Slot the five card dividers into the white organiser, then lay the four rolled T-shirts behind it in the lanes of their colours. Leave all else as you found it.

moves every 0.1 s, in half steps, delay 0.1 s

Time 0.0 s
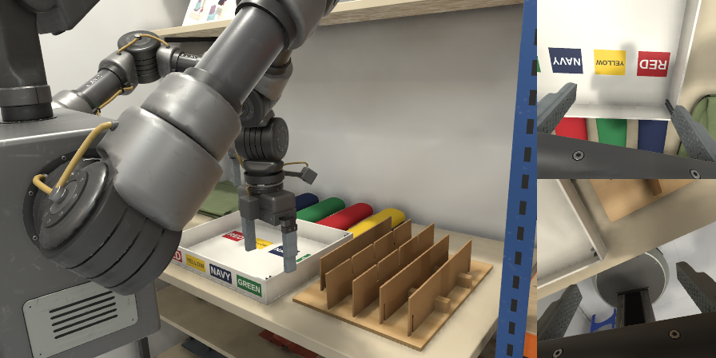C515 R495588437500600500558500418110e514474396 L484582528500600500442500582110e424496533

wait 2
R500496500
R500492500e500492500 Le501496502
R500486500e500486500 Le503494503
R499482498e501482502 Le504492505
R499480498e501480502 Le504494505
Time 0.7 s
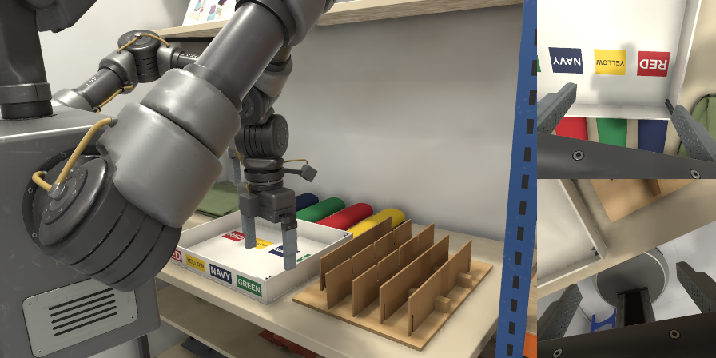C515 R495586437500600500558500418110e514472396 L484581528500600500442500582110e424495534

R500476500e500476500 L500502500e504490507
R500472500e500472500 Le504488507
R500468500e500468500 Le506486506
R500466500e501466502 Le507486508
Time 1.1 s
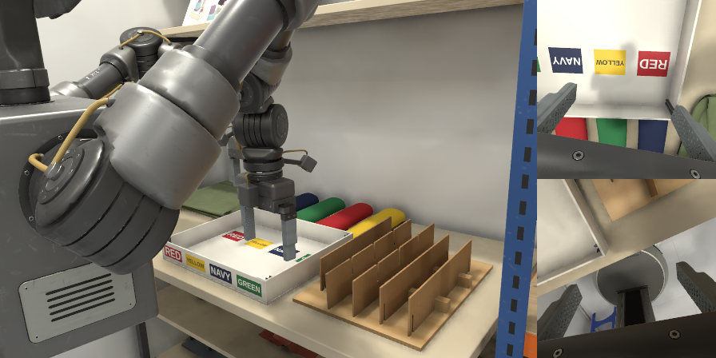C515 R495581437500600500558500418110e514466396 L484582528500600500442500582110e425493535

R500462500e501462502 Le507486508
R500460500e500460500 Le507484508
R500456500e500458500 Le506484506
R499454498e499456498 Le508484506
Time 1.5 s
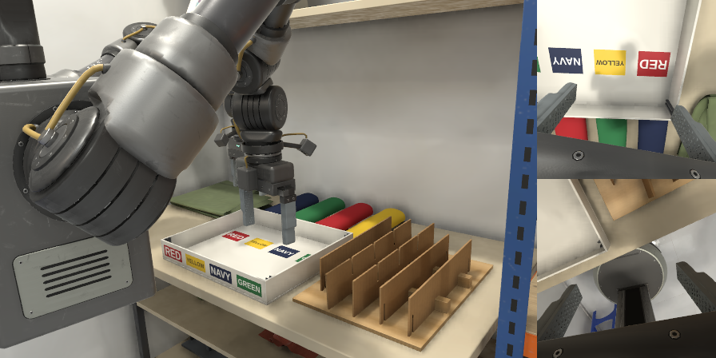C515 R495573437500600500558500418110e514458396 L484582528500600500442500582110e427490536

R499452498e499454498 L499500498e508484506
R499452498e499454498 Le508484506
R500452500e499452498 Le508484506
R500450500e499452498 Le508484506
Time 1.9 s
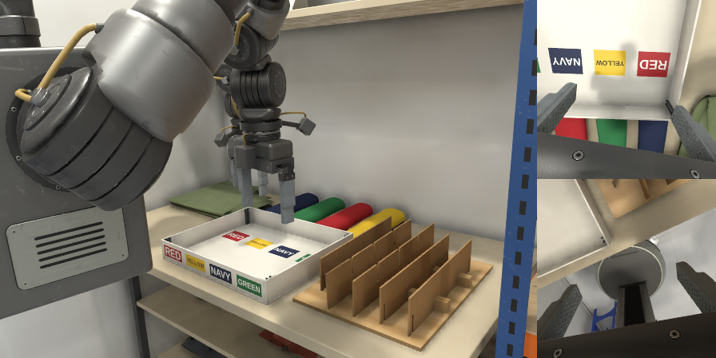C515 R495563437500600500558500418110e514449395 L484582527500600500442500582110e429487538

R500450500e499452498 Le508484504
R500450500e499452498 Le509484503
R500452500e500454500 Le509484503
R500452500e500452500 Le509484503
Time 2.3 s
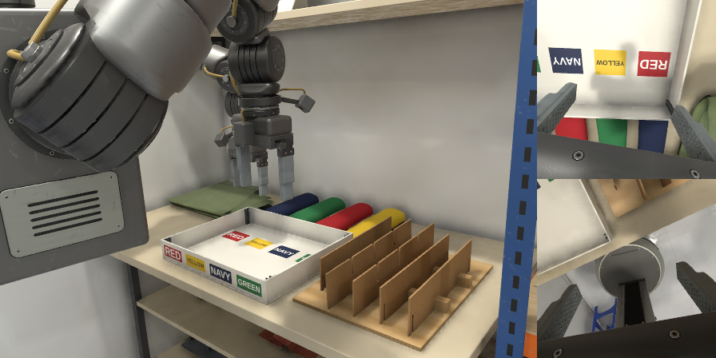C515 R495554437500600500558500418110e514439395 L484582527500600500442500582110e431483538

R500454500e500452500 Le509482501
R500454500e498454501 Le509484501
R500456500e501456502 Le509486501
R500458500e501458504 Le509484501
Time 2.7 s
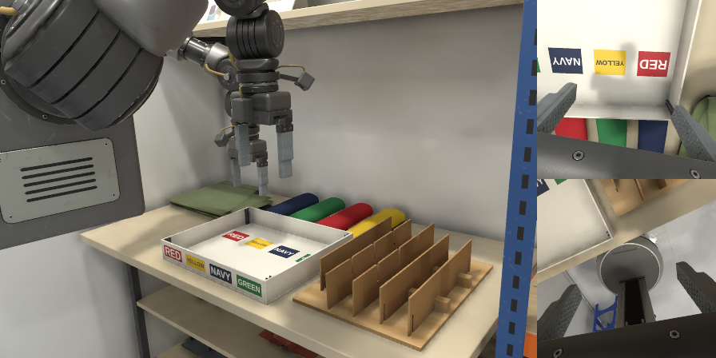C515 R495545437500600500558500418110e514430395 L484582527500600500442500582110e432480539

R500462500e502460506 Le508484500
R500466500e502462506 Le508484500
R499468498e501466504 Le506488500
R499472498e501470502 L500498500e506490498
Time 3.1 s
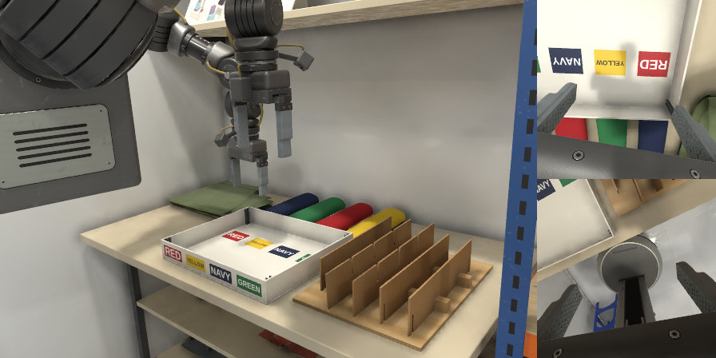C515 R495537437500600500558500418110e514423396 L484582528500600500442500582110e434477538

R499474498e500474500 Le504492499
R500478500e500480500 Le504492499
R500482500e500484500
R500488500e500488500 L500498500
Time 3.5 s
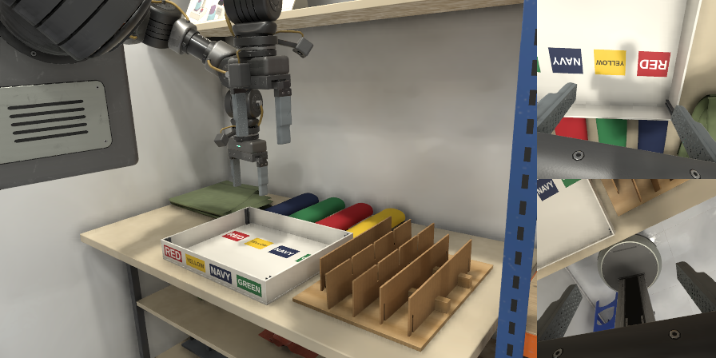C515 R495533437500600500558500418110e514418396 L484582527500600500442500582110e435476538

R500490500e500490500
hold
hold
hold
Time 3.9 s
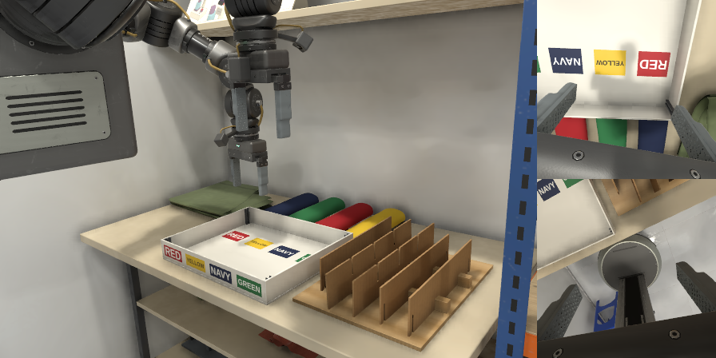C515 R495531437500600500558500418110e514417396 L484582528500600500442500582110e435475538

hold
L500498500500510500474e495508504
L501498497500522500460e495512504
L503498497500546500460
L506498494500570500460
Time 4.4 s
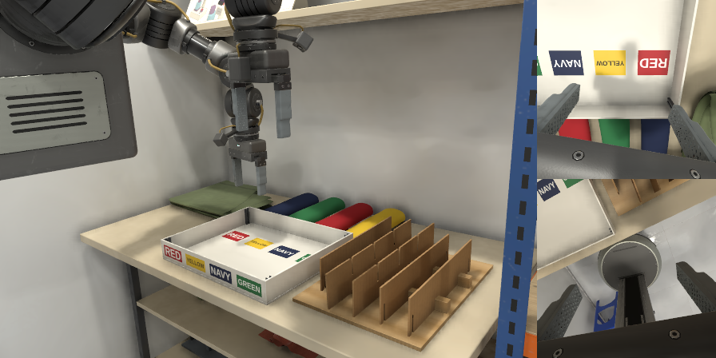C515 R495531437500600500558500418110e514417396 L484582527500600500451500587089e435477538

L512496490500586500460e512498492
L516496484500590500460
L521494481500592500465
L526494477500592500500e523496487
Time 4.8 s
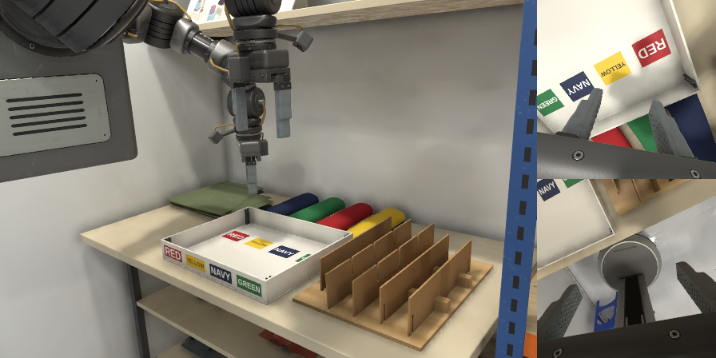C515 R495531437500600500558500418110e514417395 L486581525500600500506500600040e438476536

L528492475500592500500
L532492473500590500500
L533492473500590500500
L533492471500592500500e530496476
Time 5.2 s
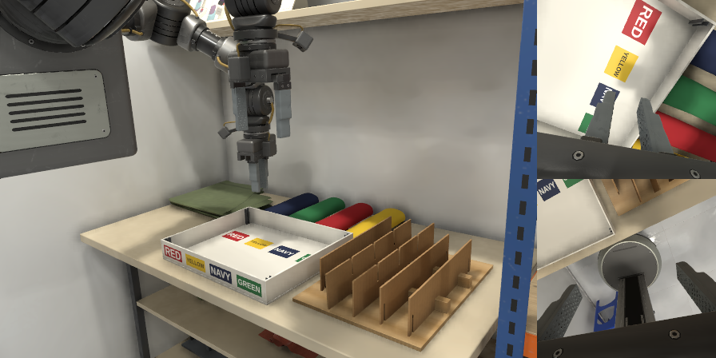C515 R495531437500600500558500418110e515417396 L492580520500600500563500578027e444474532

L531492471500592500500
L528494477500592500500e526498477
L524492482500592500500e521492481
L518496484500590500500e515496487
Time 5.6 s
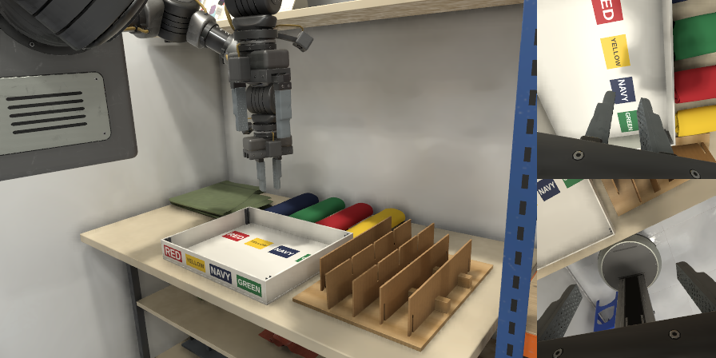C515 R495531437500600500558500418110e514417396 L498578515500600500597500525027e449473527

L513496488499588498500e510498491
L510498491499584498500e506500494
L505498494500562500500e503502497
L503498497500540500500e499506503
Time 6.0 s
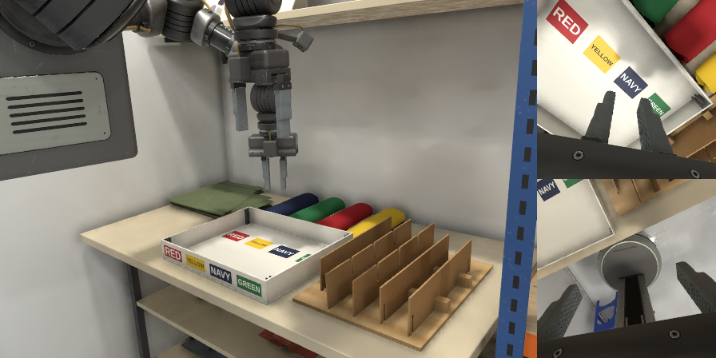C515 R495531437500600500558500418110e514417396 L500578513500600500595500468027e451473526

L500500500500518500500
hold
L500500500
hold
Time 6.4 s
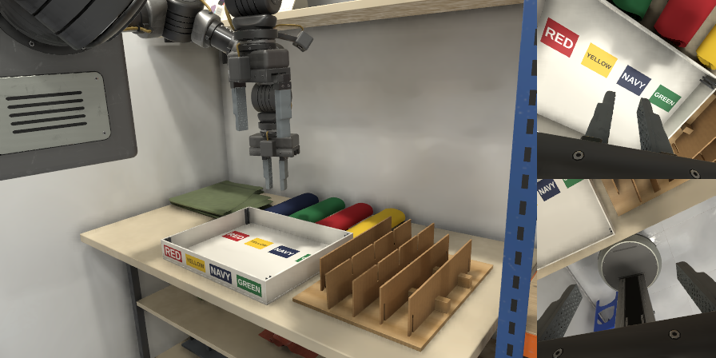C515 R495531437500600500558500418110e514417396 L501578513500600500590500457027e451474526

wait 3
B500500506
B500500517
B500500532
R497500503 L497500503 B500500544
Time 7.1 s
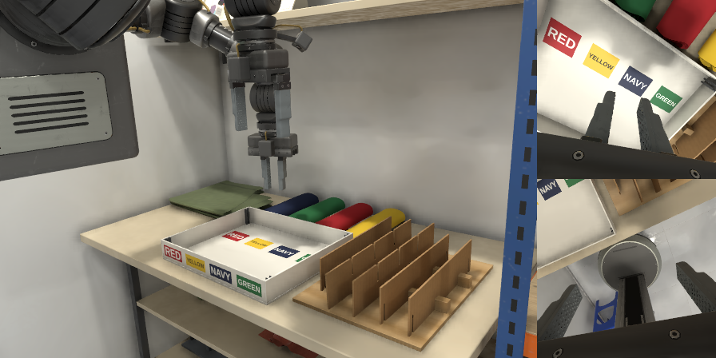C515 R494531439500600500560500420110e514417400 L497578515500600500591500459027e445474528

L495500504 B500500555
L495500504 B500500564
B500500571
R498500501 B500500577
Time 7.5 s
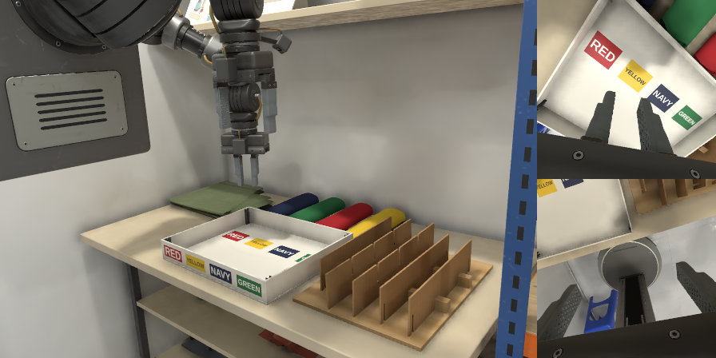C515 R485531453500600500572500431110e512417419 L476578529500600500597500475027e421474532

B500500580
B500500581
B500500581
B500500577
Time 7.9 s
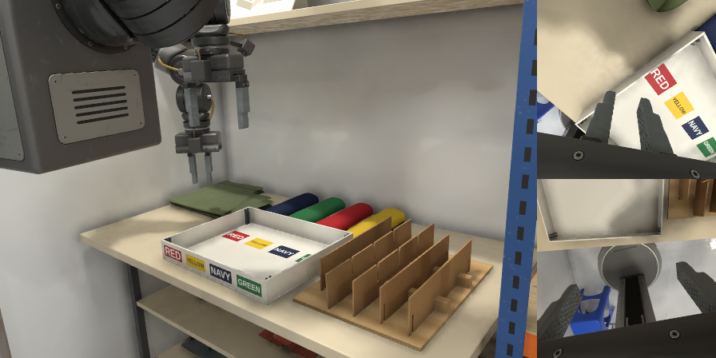C515 R467532471500600500588500452110e503417442 L439578542500600500600500500027e389474531

B500500572
R501498497 B500500564
B500500555
B500500544
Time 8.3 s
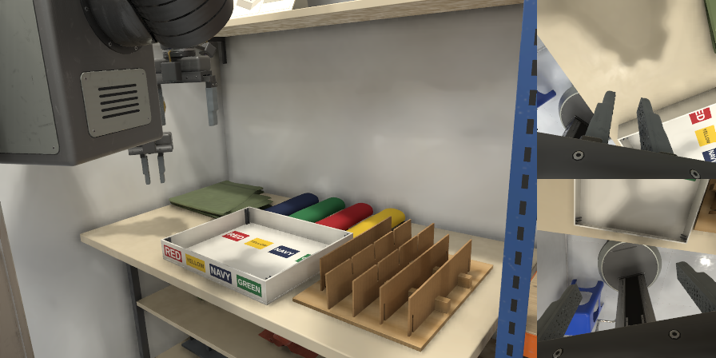C515 R453531480500600500594500467110e492417459 L414578545500600500598500517027e363474525

B500500532
R504500499 L504498499 B500500520
B499500507
R506500498 L506500500 B492500494
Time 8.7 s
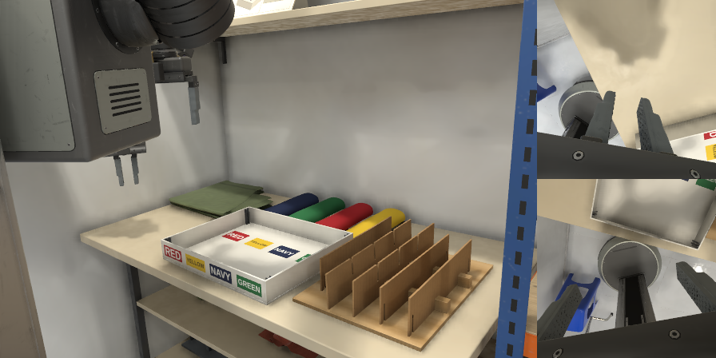C515 R446531483500600500597500475110e488417464 L401578545500600500597500526027e355474522

L504500499 B480500482
B466501470
L501492489 B454502460
B445502453
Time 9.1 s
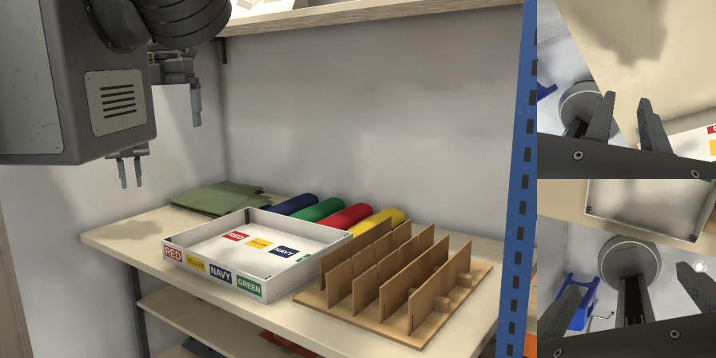C515 R449532473500600499595500470110e490417447 L408579537500600499598500520027e362474514

B437503448
R499500496 L499498498 B433503444
B433504443
B435503446
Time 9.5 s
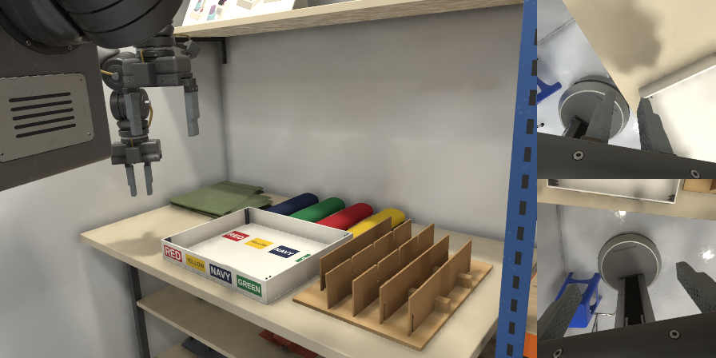C515 R452531440500600500590500456110e489417408 L421577509500600500600500505027e372474495

B439503450
B447502457
B456502463
B467501473
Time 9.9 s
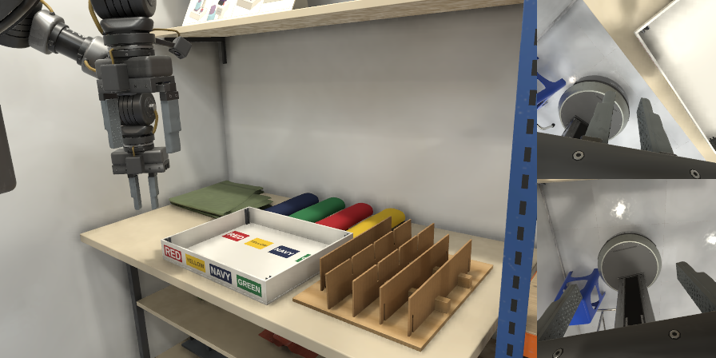C515 R450531407500600500582500443110e483417376 L430577481500600500599500490027e379474477

B481501484
R500502508 L500504508 B495500493
R501502510 B507500489
B517500477
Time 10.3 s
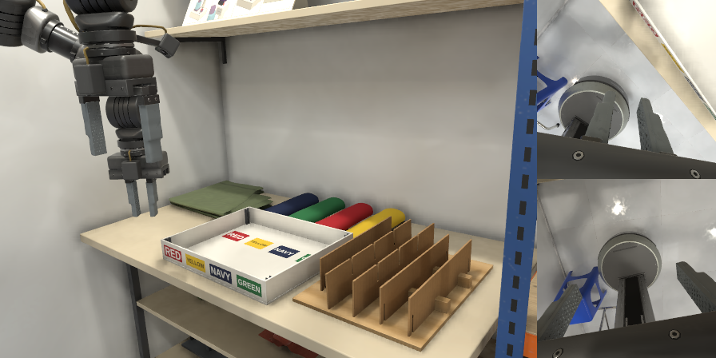C515 R449531402500600500580500440110e481417369 L431577476500600500599500487027e381474474

B526500462
R510502497 L508502498 B534499448
B542498437
L507500496 B549497428
